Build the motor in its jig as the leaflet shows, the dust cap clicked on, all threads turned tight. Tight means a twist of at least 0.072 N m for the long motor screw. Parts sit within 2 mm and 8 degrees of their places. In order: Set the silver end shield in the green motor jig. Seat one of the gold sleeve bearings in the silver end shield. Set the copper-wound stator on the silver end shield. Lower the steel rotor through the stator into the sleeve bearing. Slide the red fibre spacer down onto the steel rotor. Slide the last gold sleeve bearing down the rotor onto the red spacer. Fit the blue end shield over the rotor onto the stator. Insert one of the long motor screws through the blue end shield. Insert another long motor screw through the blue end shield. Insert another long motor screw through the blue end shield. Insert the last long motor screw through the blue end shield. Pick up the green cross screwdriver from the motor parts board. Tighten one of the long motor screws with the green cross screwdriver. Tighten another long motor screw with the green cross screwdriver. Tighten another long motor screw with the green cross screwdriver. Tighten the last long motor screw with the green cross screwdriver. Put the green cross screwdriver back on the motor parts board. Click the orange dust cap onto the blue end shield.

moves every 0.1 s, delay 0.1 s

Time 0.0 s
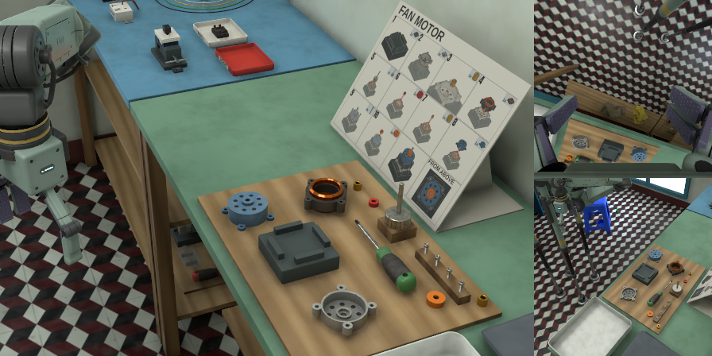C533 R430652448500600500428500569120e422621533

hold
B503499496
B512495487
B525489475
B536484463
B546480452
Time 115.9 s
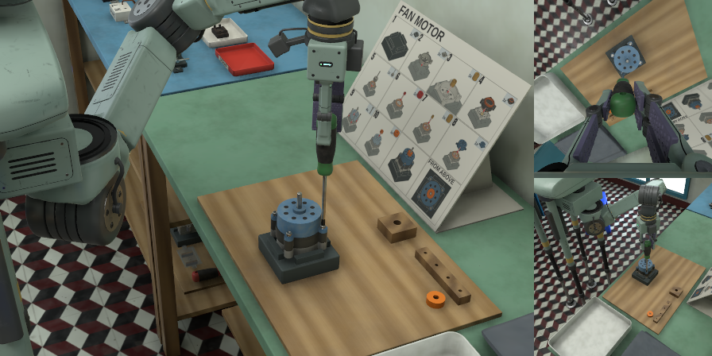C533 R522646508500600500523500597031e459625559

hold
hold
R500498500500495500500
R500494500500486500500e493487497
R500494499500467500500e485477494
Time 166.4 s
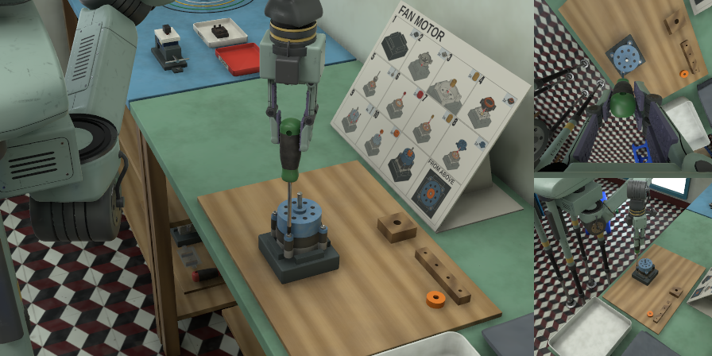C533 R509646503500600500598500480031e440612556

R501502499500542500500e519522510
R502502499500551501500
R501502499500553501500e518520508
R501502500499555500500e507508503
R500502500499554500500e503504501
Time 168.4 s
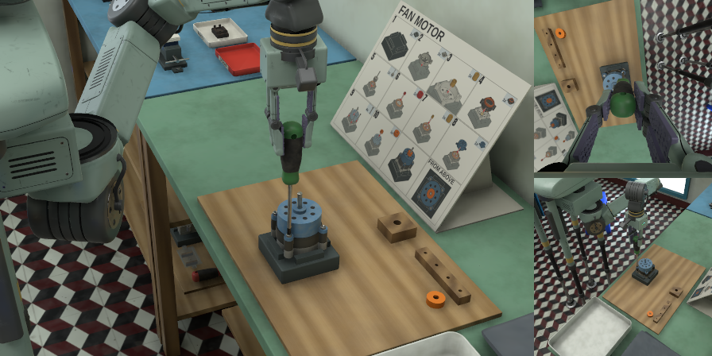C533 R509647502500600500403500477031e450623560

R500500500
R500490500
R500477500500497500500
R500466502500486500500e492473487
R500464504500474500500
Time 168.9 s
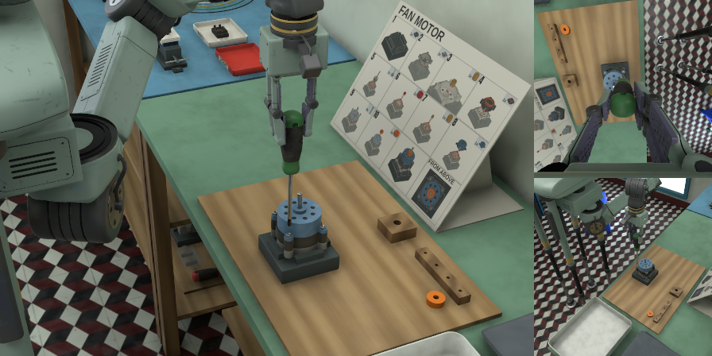C533 R509640502500600500405500470031e450620559

R499476505500460500500
R499493507500450500500e480481490
R499502508500447500500e490497499
R499504508500447500500e497505503
R498505508500446501500e498506504
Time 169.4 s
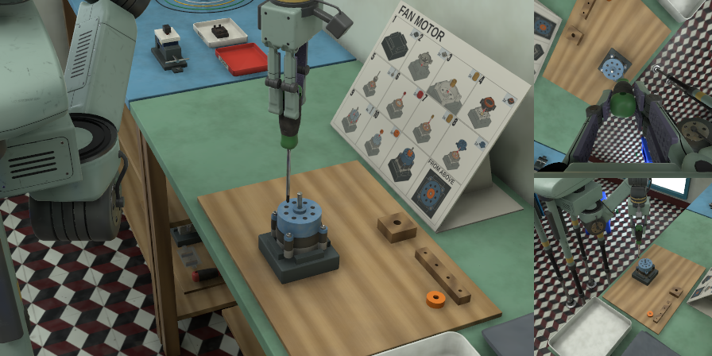C533 R509633506500600500458500409031e441608553

R498505508500447501500e495503502
R498504508501447500500e494502502
R498504508501446500500e496505504
R498504507500446500500e497507505
R498505507500445500500e497507505
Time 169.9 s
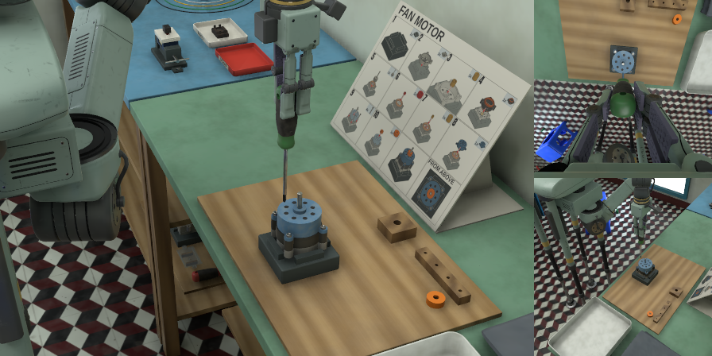C533 R508635510500600500554500416031e439610555

R497504507500445500500e493502502
R497504507500446500500e492502502
R497504507500448500500e496506503
R497504506500450500500e497506503
R498503504500460500500e495502501
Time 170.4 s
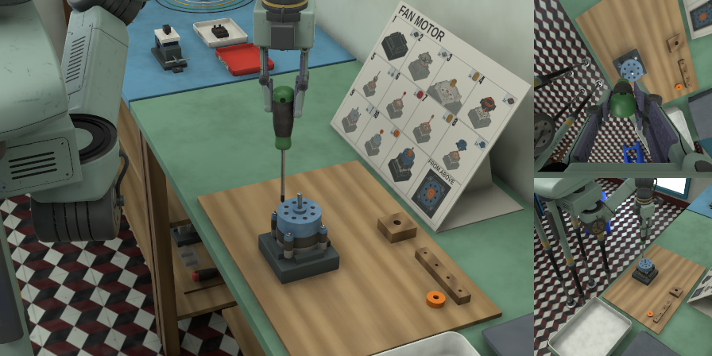C533 R506638514500600500600500500031e436613556

R498502503500472500500e495498499
R499501502500485501500
R500500501500495500500
hold
R500500500500500500500
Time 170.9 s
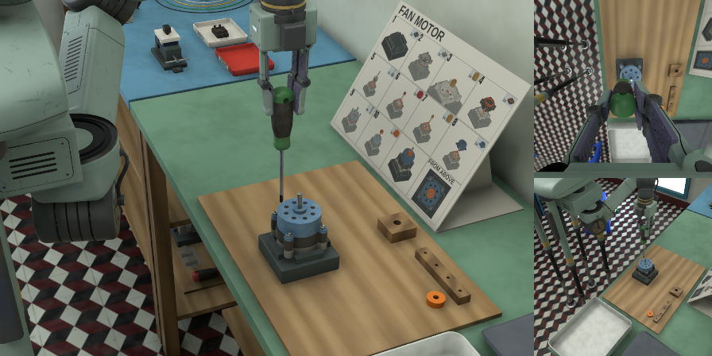C533 R506639515500600500594500535031e434613556

R499500500500498500500
R497501503500489500500e500506504
R494502506500479500500e497508505
R494507507500479501500e495508505
R496510505500485501500e493506503
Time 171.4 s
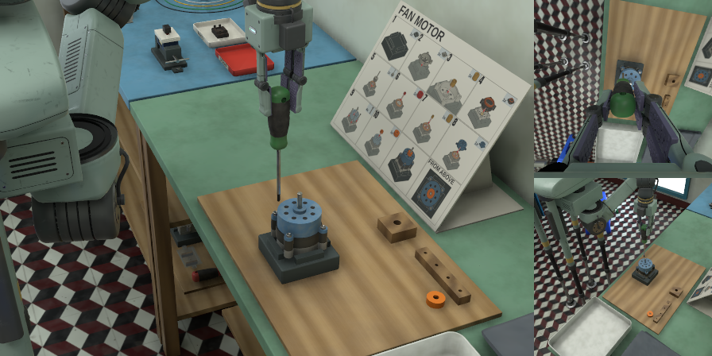C533 R504640517500600500584500554031e433615558

R498512502500492500500e494505502
R499512500e495504502
R500510500e495500501
R500507500500504500500e495498499
R500504500500524500500e502505503
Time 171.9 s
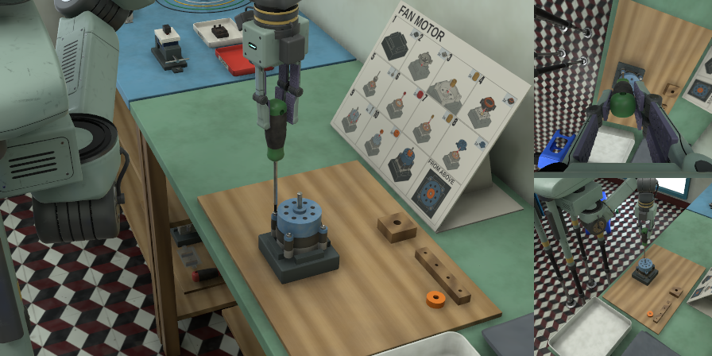C533 R503646517500600500579500562031e430617559

R501502501500546500500e515519510
R502503501500556500500e515518509
R502503501500559500500e509511505
R502503500500560500500e502501500
R502502500500559500500e501499499
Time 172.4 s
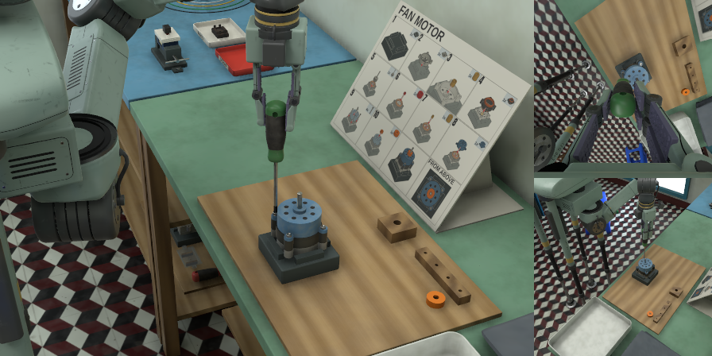C533 R504646518500600500599500489031e434622561

R501502499500560500500e502502501
R501502499500559500500e504503502
R501502499500559500500e501500500
R500502499500559500500e500499499
R500502499500559500500e501500500
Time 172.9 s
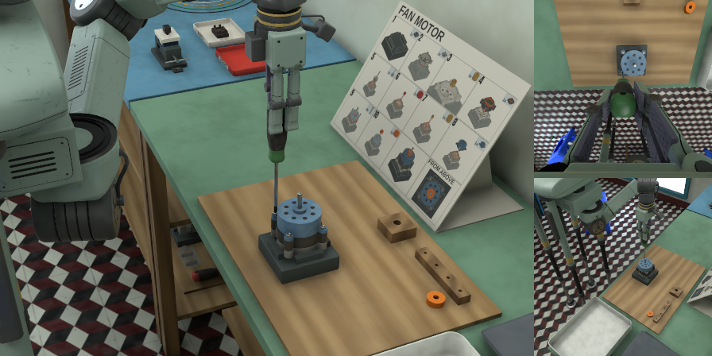C533 R505646517500600500526500403031e435622561

R500502499500560501500e502501501
R500502499500559501500e502500500
R499502499500559500500e499499499
R499502499501558500500e499499500
R499502499501558500500e501501500
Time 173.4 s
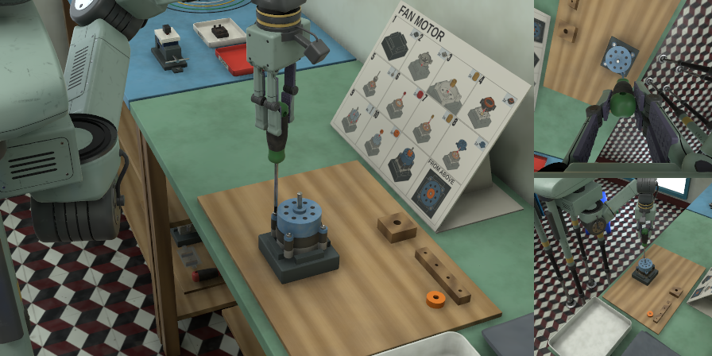C533 R504646516500600499433500426031e435622561

R499502500501560500500e499499499
R498502500500559500500e498500500
R498502501500559500500e500502501
R499502501501558500500e499499500
R499502501501558500500e499500500
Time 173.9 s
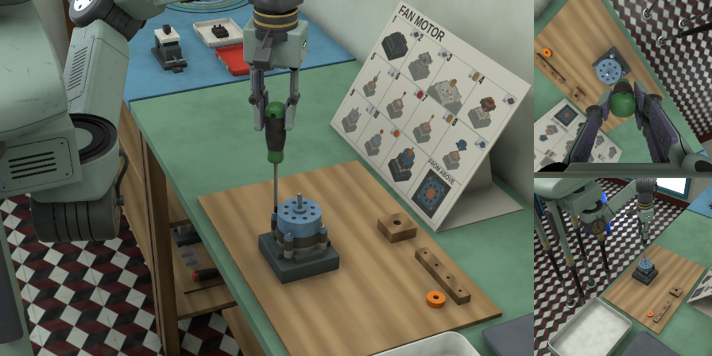C533 R503646516500600499407501536031e435623562

R499502501501559500500e497498499
R499502502501559500500e498500500
R500502502500559500500e501503501
R500502502500559500500e505507503
R500502502501556500500e514517507
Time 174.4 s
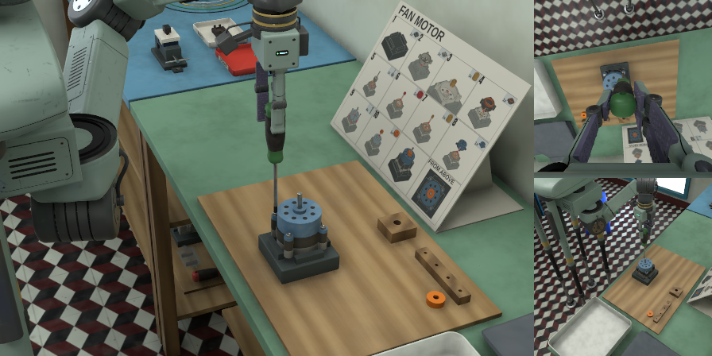C533 R503646517500600499488501599031e434623562

R500502501501536500500
hold
R500502500500502500500
hold
R500501501500499500500
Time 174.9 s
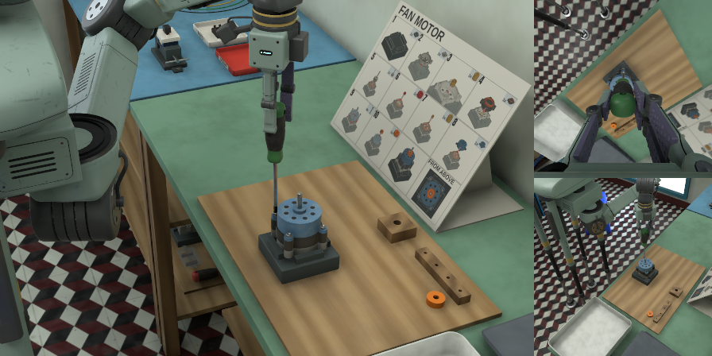C533 R503646517500600500530500595031e439628564

R500498500500494500500
R500494499500486500500e492487495
R500494499501468500500e483474489
R500497499500451500500e476468485
R500499499500444500500e484480490
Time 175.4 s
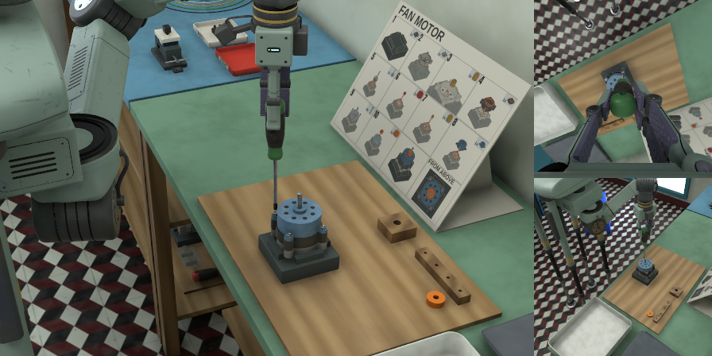C533 R503645517500600500495500600031e435622561

R501500499500443500500e495493496
R502500499500442500500e499497498
R501499499500441500500e500499499
R501499499500443500500e502501501
R501500499500442500500e502501501
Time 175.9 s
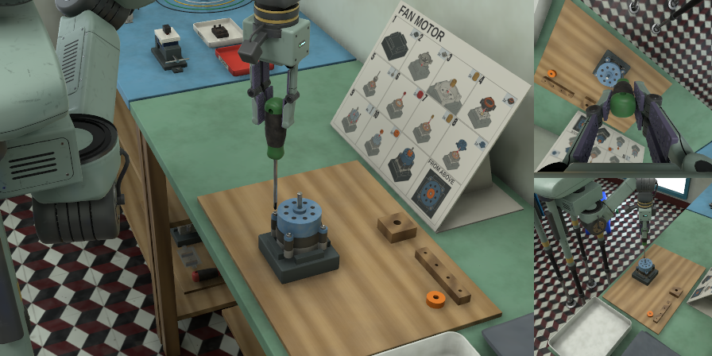C533 R503644516500600500410500543031e431616558

R501500500500441500500e502501501
R501500500500441500500e501500500
R502500501500442500500e500498499
R502500501500442500500e501500500
R501500501500441500500e501501500
